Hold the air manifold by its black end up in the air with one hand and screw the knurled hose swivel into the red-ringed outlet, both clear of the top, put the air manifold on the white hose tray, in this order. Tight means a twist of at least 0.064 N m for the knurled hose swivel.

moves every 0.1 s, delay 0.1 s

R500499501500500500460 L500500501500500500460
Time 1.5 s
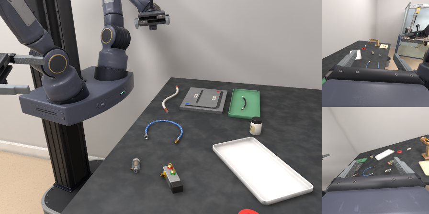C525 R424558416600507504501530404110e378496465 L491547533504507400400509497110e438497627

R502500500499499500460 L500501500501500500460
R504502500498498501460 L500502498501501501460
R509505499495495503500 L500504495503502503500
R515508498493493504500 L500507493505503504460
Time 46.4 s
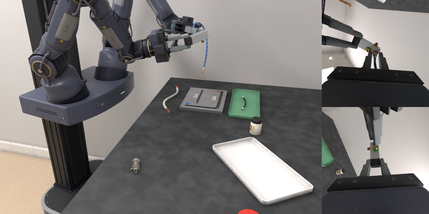C525 R525557500597480484479403490027e445509464 L536552512543499410586531541019e469490585

L499499501476500549500
L498499501477500549500
L498499500477501549500
L499500500477501549500
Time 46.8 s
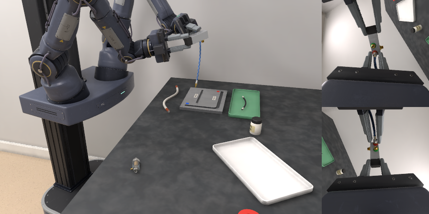C525 R525557500597480484479403490027e445509464 L536552512544499410529595513019e471490591

L499499500476501549500
L499499500476500549500
L499499500476500549500
L498499500476501550500
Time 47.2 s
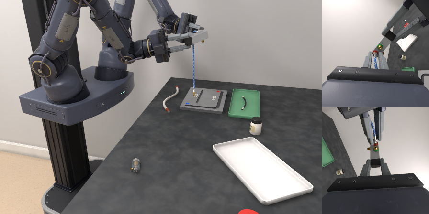C525 R525557500597480484479403490027e445509464 L536552512543499410466592482019e472491593

L498499500477501549500e501501502
L499499500477501548500
L499499500476501549500
L499499501476500550500
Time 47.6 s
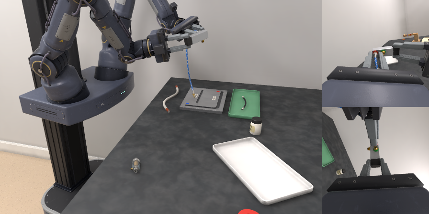C525 R525557500597480484479403490027e445509464 L536552512543499410415534459019e472491594

L499499501477500549500
L499500500477501549500
L499499500477501549500
L499499500476501550500
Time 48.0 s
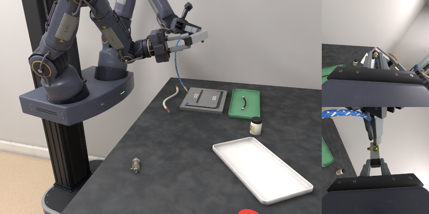C525 R525557500597480484479403490027e445509464 L536552512543499410425444465019e474492597

L498499500476500550500
L499500500477500550500
L499499501477501549500
L499499501477501548500
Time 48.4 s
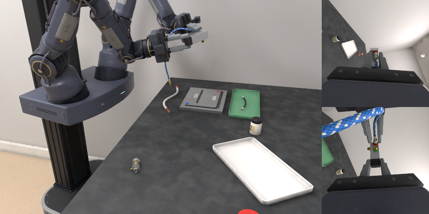C525 R525557500597480484479403490027e445509464 L536552512543499410486401494019e474492599

L499499500476500550500
L499499500477500549500
L498499500476501550500
L498499500478501545500e500500499
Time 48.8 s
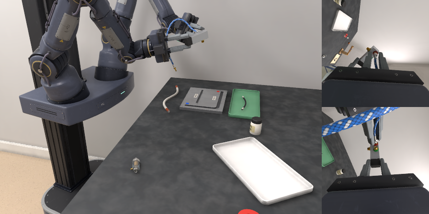C525 R525557500597480484479403490027e445509464 L536552512543499410557422528019e475493600

L499500500488500527500
hold
L499499500499500501500
hold
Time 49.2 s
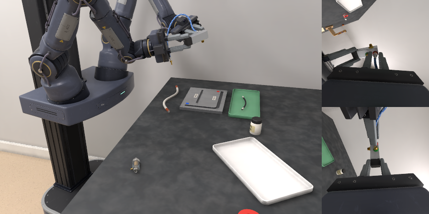C525 R525557500597480484479403490027e445509464 L536552512543499410578450538019e475493600

hold
hold
hold
hold
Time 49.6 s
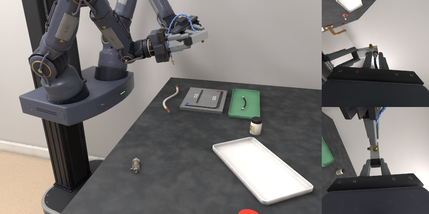C525 R525557500597480484479403490027e445509464 L536552512543499410578451538019e475493600

hold
hold
hold
hold
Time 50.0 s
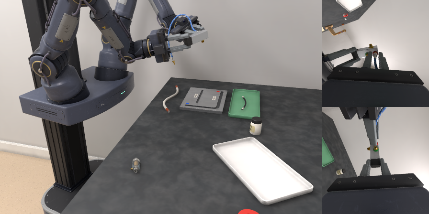C525 R525557500597480484479403490027e445509464 L536552512543499410578451538019e475493600

hold
L499499500500500500481
hold
hold
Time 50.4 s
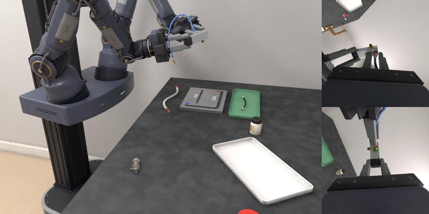C525 R525557500597480484479403490027e445509464 L536552512543499410578451538019e475493600

hold
hold
hold
L499499501504500492500
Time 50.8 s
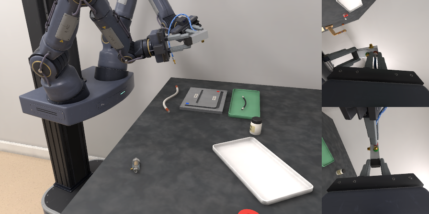C525 R525557500597480484479403490027e445509464 L536552512543499410578451538012e475493600

L499499501513500473500
L499499500521500458500
L499499500524499451500
L498499501523499450500
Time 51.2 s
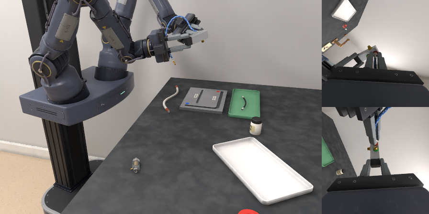C525 R525557500597480484479403490027e445509464 L536552512543500410547415523012e474492599

L498500500523500451500
L499500500524500450500
L499499500523500451500
L499499500523500451500
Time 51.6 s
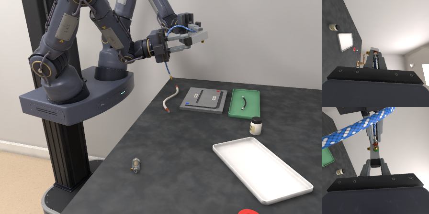C525 R525557500597481485479403490027e445509464 L536552512543500410474404488012e473492598

L499499500523500451500
L499500501523500450500
L499500501523500450500
L499500500523499451500e498498492
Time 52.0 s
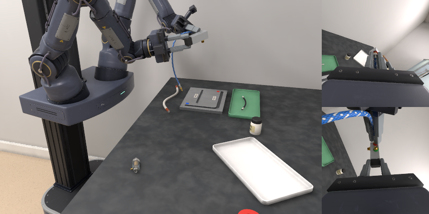C525 R525557500597481484479403490027e445509464 L536552512543499410423447464012e473492597

L499500500524499450500
L499499500523500451500
L499500501523500451500
L499500501523499451500
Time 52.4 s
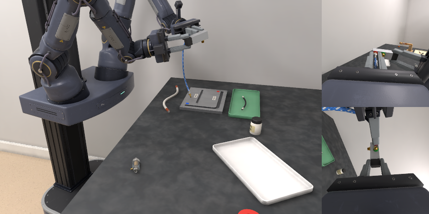C525 R525557500597481484479403490027e445509464 L536552512543499410413527458012e472491595

L499500501524499451500
L500500501524499451500
L500500501524500450500
L500499501524500450500
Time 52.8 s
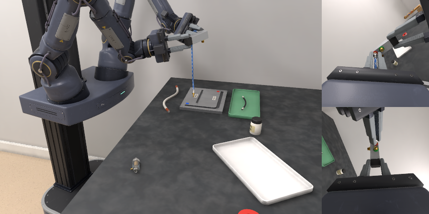C525 R526557500597481485479403490027e445509464 L536552512543499410468593484012e471491593

L500499501524499450500e497498491
L500499501523499451500
L500499500523499451500
L500499501523499451500
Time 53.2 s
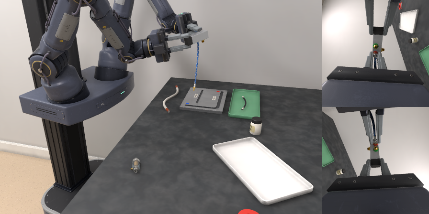C525 R526557500597481485479403490027e445509464 L536552512543500410541589519012e470490589

L499499501523499451500
L499499501523500450500
L499499500523500451500
L500499500519500458510e496500487
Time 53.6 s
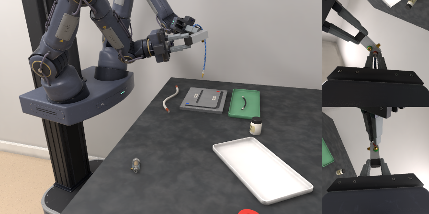C525 R525557500597480485479403490027e445509464 L536552512543500410587528541012e469490586

L499499501511500477507
hold
L499499501
hold
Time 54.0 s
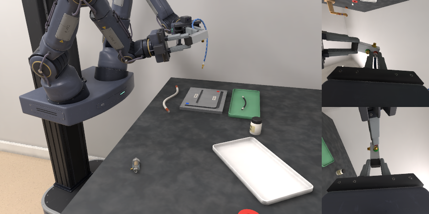C525 R525557500597480485479403490027e445509464 L536552512543500410590495543012e468490584

hold
L498499500496500507500
L498499500487500527500
L499499500480500543500
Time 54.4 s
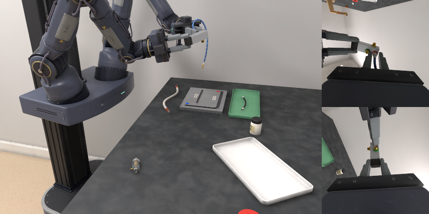C525 R525557500597480484479403490027e445509464 L536552512543499410590506543019e468490585

L499499500477500549500
L499499500477500548500
L499499501477500549500
L499499501476501550500
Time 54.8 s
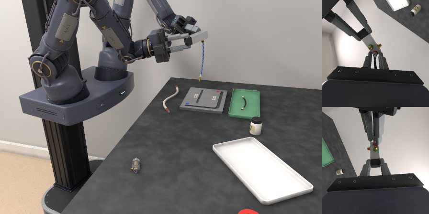C525 R525557500597480484479403490027e445509464 L536552512544500410558576528019e470490590

L498499500476501549500
L499500500476500549500
L499500500477500549500
L499499500477501549500
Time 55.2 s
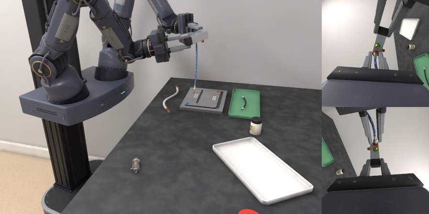C525 R525557500597480484479403490027e445509464 L536552512543499410498600498019e471491592

L499498501477501549500
L499499501476500550500e502500501
L498500500477500549500
L498500499477500548500
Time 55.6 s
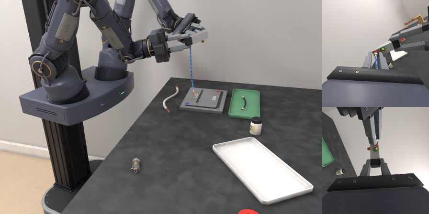C525 R525557500597480484479403490027e445509464 L536552512543499410426557464019e472491594

L499499500476500549500
L499499501477500549500
L499499501477501550500
L499499500476501550500
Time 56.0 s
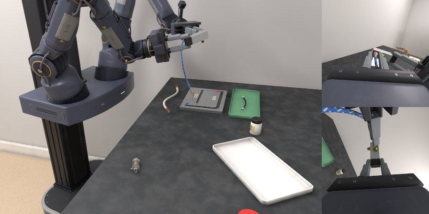C525 R525557500597480484479403490027e445509464 L536552512543500410412478458019e473492597

L499499500476500549500
L499499500477500549500
L499499500477500549500
L499499500477500550500
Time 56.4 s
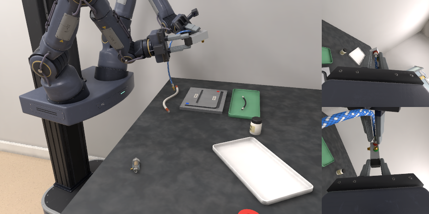C525 R525557500597480484479403490027e445509464 L536552512543499410455413479019e474492598

L498499500477500549500
L498499501477500548500
L499500501477500549500
L499500500477501549500
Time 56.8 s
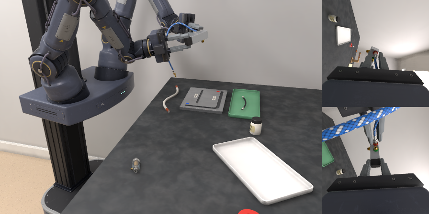C525 R525557500597480485479403490027e445509464 L536552512543500410528405514019e474493600

L499499500477501548500
L499499500480500542500
L499499500490500522500
L498499500497500507500
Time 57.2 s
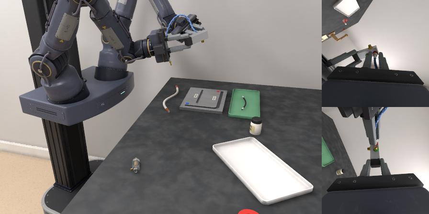C525 R525557500597480484479403490027e445509464 L536552512543500410577448537019e475493601

hold
hold
hold
hold
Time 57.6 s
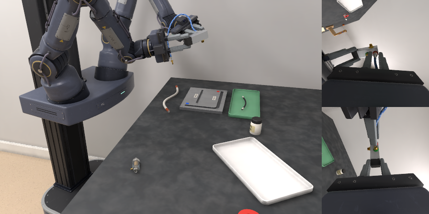C525 R525557500597480484479403490027e445509464 L536552512543500410579451538019e475493601

hold
hold
hold
hold
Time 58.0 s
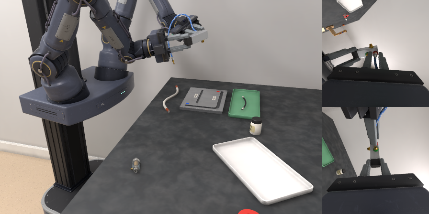C525 R525557500597480484479403490027e445509464 L536552512543500410578451538019e475493601

hold
hold
L499499500500500500481
hold
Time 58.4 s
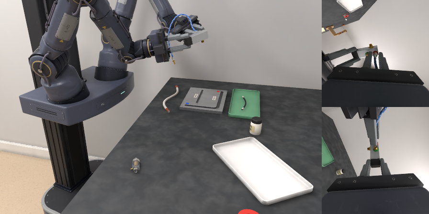C525 R525557500597480484479403490027e445509464 L536552512543500410578451538019e475493601

hold
hold
hold
hold
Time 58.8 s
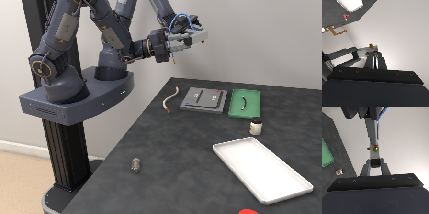C525 R525557500597480484479403490027e445509464 L536552512543500410579451537012e475493601

L499499501501500497500
L499499500509500481500e499499494
L499500500518500462500
L499499500522500453500
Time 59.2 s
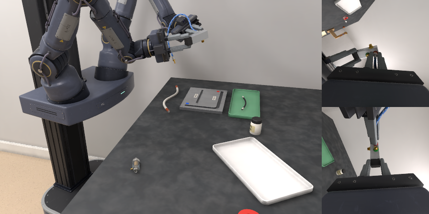C525 R526557500597480484479403490027e445509464 L536552512543500410567433532012e474492600

L499500500523500451500
L499499500523500451500
L499499500523500450500
L499499500523500449500
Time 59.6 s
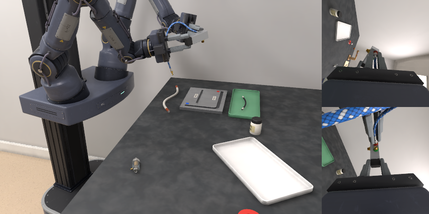C525 R525557500597481484479403490027e445509464 L536552512543500410511401505012e474492599

L499500500523500450500
L499499500523499451500
L499499500522500451500
L499499500523500451500
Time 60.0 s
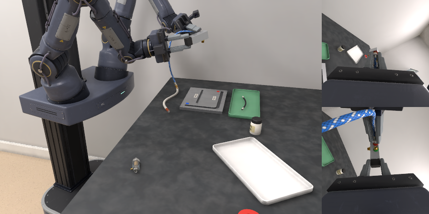C525 R525557500597481484479403490027e445509464 L536552512543500410434432469012e473492597

L499500500524500450500
L499500501523500451500
L499500501522500451500
L499500500523500451500e498499492
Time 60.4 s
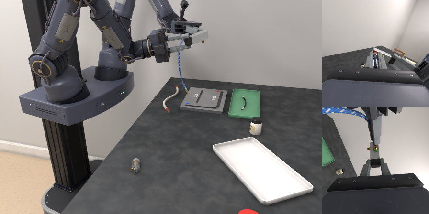C525 R526557500597481484479403490027e445509464 L536552512543500410410508457012e473491596

L499499500524500450500
L499499500523500451500
L500500501523500451500
L500500500524499450500
